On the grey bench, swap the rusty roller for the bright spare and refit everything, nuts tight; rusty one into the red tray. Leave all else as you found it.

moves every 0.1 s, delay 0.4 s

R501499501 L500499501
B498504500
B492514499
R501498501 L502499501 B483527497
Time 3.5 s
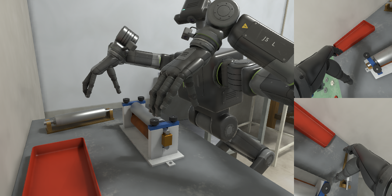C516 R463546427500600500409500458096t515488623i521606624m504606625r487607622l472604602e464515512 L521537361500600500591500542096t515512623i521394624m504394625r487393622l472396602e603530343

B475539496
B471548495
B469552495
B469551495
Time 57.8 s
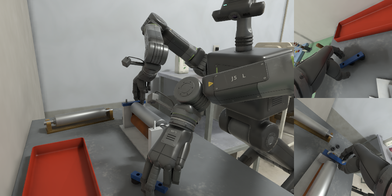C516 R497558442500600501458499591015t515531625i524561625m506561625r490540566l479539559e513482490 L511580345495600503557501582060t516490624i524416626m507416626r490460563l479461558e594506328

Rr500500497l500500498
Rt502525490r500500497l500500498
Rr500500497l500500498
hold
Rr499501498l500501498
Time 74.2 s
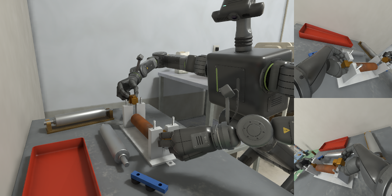C516 R488554445535544417408499460021t515529624i523565625m506565625r490542557l478541552e526526565 L519567376459545580589502545021t515473624i524437626m507437626r490458556l478458551e631532319

R525509548501505501500 L501483501
R522532540502505501500 L501484501
R515551526502505500500 L500483501
R509558515502505500500 L501483501t505478493r500499500
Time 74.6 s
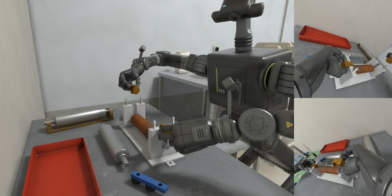C516 R490544451532545416407499464021t515529624i523565625m506565625r490542557l478541552e533525571 L519561376459544580589502545021t515473624i524438626m507437626r490458556l478458551e632528319

R504555507502504500500 L504487494500498500500
R502547503502504500500 L509494484500495499500
R502536501 L515506474499492499500
R503524500 L521519465499491499500
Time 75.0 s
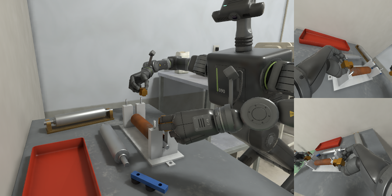C516 R499554467525547415404498471021t515529624i523565625m506565625r490542557l478541552e553533581 L519554377459544580589502545021t514473624i524438626m507437626r490458556l478458551e633525319

R501514500 L522532464499490499500
R501508499 L520539467498490499500
R500505500 L514538476498492499500
R500503500 L508531485499494499500
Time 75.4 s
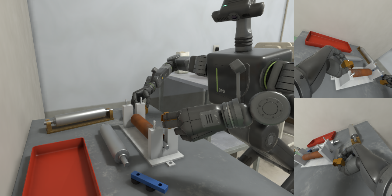C516 R499573469520548415403499476021t515529624i523565625m506565625r490542557l478541552e552533581 L521552373456544578587501549021t516474624i524438626m507438626r490457556l478458551e639526320

L504525494499495499500
L503521498499496500500
L502517499499497500500
L501513500
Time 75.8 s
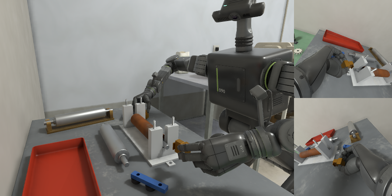C516 R500579469520549415403499476021t515529624i523565625m506565625r490542557l478541552e551534580 L530567357445547569579502561021t516474624i524438626m507438626r490457556l478458551e650530323

L500509500
L500507500
L500503500
hold
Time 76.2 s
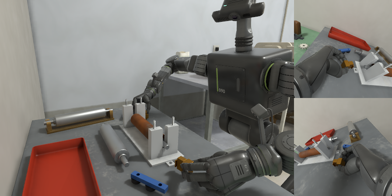C516 R500580469520549415403499476021t515529624i523565625m506565625r490542557l478541552e551534580 L531576355442548566576502565021t516474624i524438626m507438626r490457556l478458551e650531323

hold
hold
hold
hold
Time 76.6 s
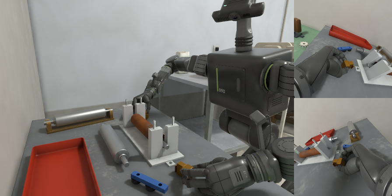C516 R500580469520549415403499476021t515529624i523565625m506565625r490542557l478541552e551534580 L531580355442549565575502566021t516474624i524438626m507438626r490457556l478458551e648532323

L499499501t502478493
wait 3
Rt501513497i500494498m499493497r500501499 Lt501485496i499508497m499507497
Rt500503500i500499500m500498500r500500499 Lt500496499i500502499m500502499
Rt500499500i500501500m500501500r500499500 Lt500501500i500499500m500499500
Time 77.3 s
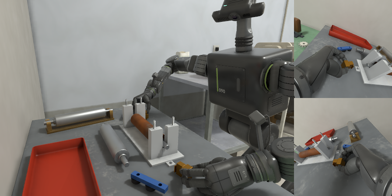C516 R500580469520549415403499476021t515529624i523565625m506565625r490542557l478541552e551534580 L530580356442549565575502566021t515474624i524438626m507438626r490457556l478458551e648532322

Ri500502500m500502500r500500501 Lt500501500i500498500m500498500
Rt500499500i500502500m500502500 Lt500501500i500498500m500498500
R500499501t500498500i500503500m500503500 L501499499t500502500i500498500m500498500
R499498503t500493500i500507500m500507500r500499502l500499502 L502498498t500506500i500492500m500492500r500501502l500501501
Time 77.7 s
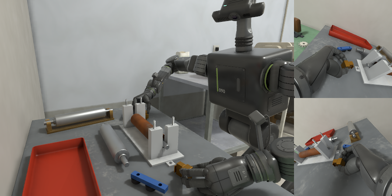C516 R500580469520549415403499476022t515527624i524565625m506565625r490542556l478541551e551534580 L530580356442549565575502566022t515474624i524437626m507438626r490457556l478458551e648532322

R499496506t500488500i500512500m500512500r500500503l501498503 L504497496t500510500i500488500m500487500r500500504l500502505
R498495508t500486500i500515500m500515500r500499504l500499505e503488502 L505496495t500514500i500484500m500484500r500501504l500501504e504500501
R498494508500501500500l500499503e503487502 L505495495i500487500m500487500r500503504l501502504e509499503
R497492508501502500500e507492503 L505491494499500499500t500505500r500502504l501501504e511500503
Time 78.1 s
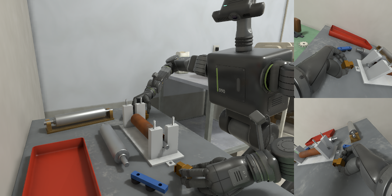C516 R500580469520549415403499476028t515525624i524568625m506568625r490542557l478541551e551534580 L531580355442548565575502566028t515477624i524434626m507435626r490457556l478458551e648532322

R496489509503503499500r500500502l500500502 L506488493m499497499r500501505l501501504e513500504
R496486510504503499500l501500502 L506485493498500499500e513498505
R495486509505504498500r500500502 L505483494497501498500
R491486503507507497500r500500502l501500502 L503476497495502497500r500500501l500500501
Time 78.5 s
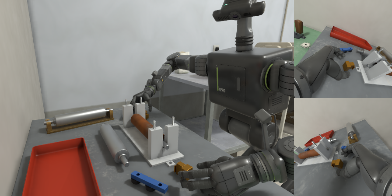C516 R499578472519549415403499478056t514512624i524583625m506583625r490541561l478539556e552530581 L532578354441548565575502566056t515490625i524419626m507418626r490459561l478460555e651531323

R484485498509510496500r500500502 L501470501494502495500
R481484496510512495500 L499467503493502494500
R475484492513514494500r500499501 L495461510490504492500
R465484486517518493500r500499501 L489453521485505490500
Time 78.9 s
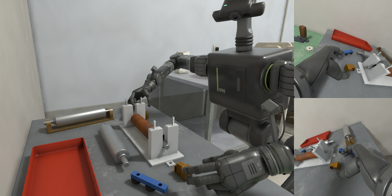C516 R498574476516553417402501482060t514510624i524584625m506584625r490541563l479539558e557529582 L535573351442551564575503566060t515491625i524416626m506415625r490460565l479461559e655530325

R455484480520521492500 L482455533483506488500
R450486475520522492500 L475464543483505488500e429502481
R449488472520522492500 L472478549484504489500e413497487
R448489471521523492500 L470488555485504490500
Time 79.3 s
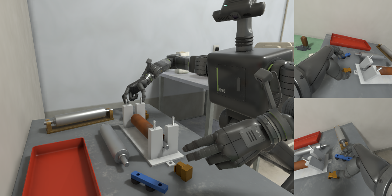C516 R490568475507564423400510499060t514510624i524584625m506584625r490541565l479539559e550530580 L535560352449562559578503563060t515491625i524416626m506415625r490460566l479461560e656529325

R449489472521522491500 L470494555486504491500
R450490472521522491500e457473414 L471498556487503491500
R454492474520520492500e470473415 L473501553487503492500
R459493477518519493500e480478416 L475504548488504492500
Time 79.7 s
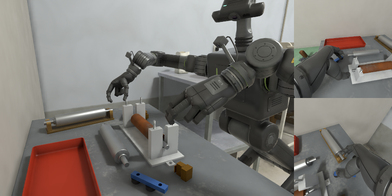C516 R467563465494584446408517536060t514510624i524584625m506584625r490540566l479539559e521524561 L525546371466584543583505555060t515491625i524416626m506415625r490460566l479461560e629529319

R464497480516517494500e488489420 L478509543489504492500
R470500483515515495500e494500425 L480515539488503492500
R475503486513513495500e500506430 L482522536487503492500
R481506490511511496500 L485528530488504492500
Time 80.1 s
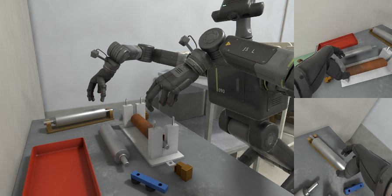C516 R447559455494596474425513565060t514510624i524584625m506584625r490540566l479539559e503514527 L513546392479594528586504550060t515491625i524416626m506415625r490460566l479461560e592522325

R489508494507508498500 L489535522488504492500
R496508498505504499500 L494537513490503493500
R499505500502502500500 L498531506494502496500e489509511
L501524502
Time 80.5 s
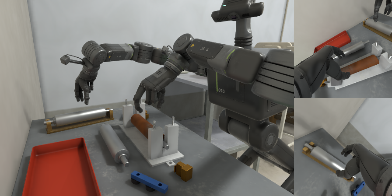C516 R436559450498600492440505580060t514510624i524584625m506584625r490540566l479539559e499512497 L506552405490599514589502546060t515491625i524416626m506415625r490460566l479461560e570517340

L501520500
L502518500
L501515500
L501511500
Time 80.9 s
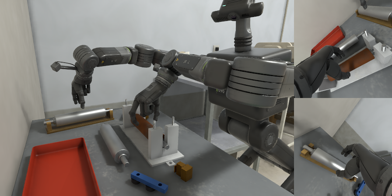C516 R433563448501600500446501584060t514510624i524584625m506584625r490540566l479539559e501515485 L503567411500600501591499542060t515491625i524416626m506415625r490460566l479461560e560520349

L501506500
hold
hold
L501498500499500500500
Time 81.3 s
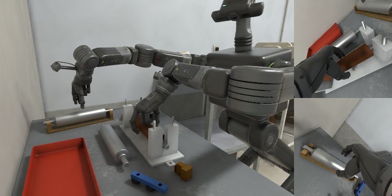C516 R432563448500600500447500585060t514510624i524584625m506584625r490540566l479539559e501515485 L503575411500600501591499542060t515491625i524416626m506415625r490460566l479461560e560524349

hold
R502499500
hold
hold
R502498500
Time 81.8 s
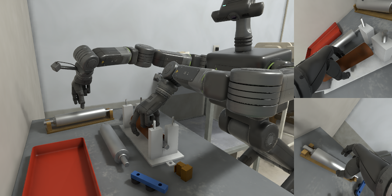C516 R432563448500600500447500585060t514510624i524584625m506584625r490540566l479539559e501515485 L503576411500600501591499542060t515491625i524416626m506415625r490460566l479461560e560525349

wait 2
R502505500 Lt500496500i500503500m500504500
R502511500 Lt500490500i500509500m500510500
R502518500 Lt500488500i500511500m500512500
R501521500 Lt500489500i499512500m500512500
R501523500 Lt500502500i499513500m500512500
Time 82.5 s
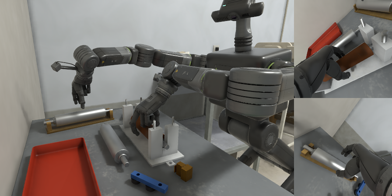C516 R433563448500600500447500585060t514510624i524584625m506584625r490540566l479539559e501515485 L503576411500600500591500542060t515491625i524416626m506415625r490460566l479461560e560525349

R501520500 Lt500493499i499504499m500503499
R502516501 Lt502474493i499510497m500509496r500500498l500499498
R502511501 Lt504457485i498516494m500515493r500500497l501500497
R502506500 Lt505455482i498520493m499518492l501500497
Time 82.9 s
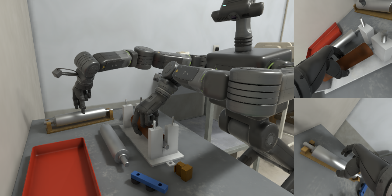C516 R433570448500600500447500585060t514510624i524584625m506584625r490540566l479539559e500518485 L503576411500600500591500542041t515482625i524426626m506426626r490460566l479461560e560525349

R501502500 Lt505456482i497524493m499522491r500500497l501499497
R501499500 Lm499523491r500500497l501500497
Lr500500497l500500498
Lr500500497l500500498
